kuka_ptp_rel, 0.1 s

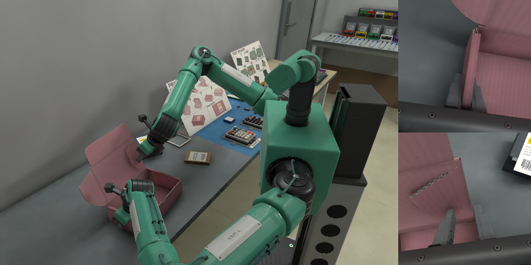R joints 120 10 -113 103 -99 78 -69, 599 7 146, 55 -17 -82, -31 -95 -1, 30. L joints 89 56 -96 116 67 -65 49, 601 232 27, 44 -14 -89, -30 -95 0, 9. Torso joints 475. Base. Camera 215 870 812, 15 -84 -52, -98 -18 0

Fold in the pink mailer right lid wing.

R: PTP_REL {A1 -0.17, A2 1.90, A3 1.71, A4 1.45, A5 2.51, A6 -0.49, A7 -0.39}
R: GRIP(29.9)
L: PTP_REL {A1 0.02, A2 -0.01, A3 0.01, A4 0.05, A5 -0.02, A6 -0.05, A7 0.06}
L: GRIP(6.5)
